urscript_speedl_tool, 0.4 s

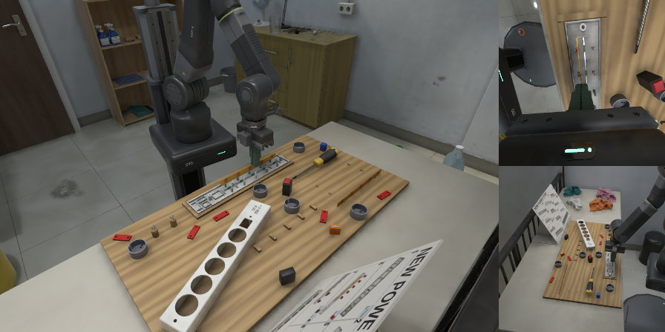R 1 500 730, 0 100 0, 65 0 -76, 1. Base. Camera 556, -2 58 82, 100 3 0

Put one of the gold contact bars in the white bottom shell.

speedl(in_tool([0.002, 0.000, 0.016, 0.00, 0.00, 0.00]), a=5)
rq_move(254)
set_base([0.000, 0.000, 0.000])
